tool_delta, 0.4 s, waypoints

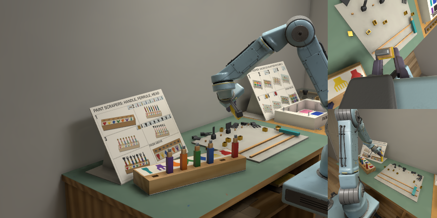R 269 465 1764, 24 70 67, 75 -57 33, 21. Base. Camera 1526, 0 26 97, 100 0 0

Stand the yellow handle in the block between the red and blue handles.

R441424442538526523479 B500500500
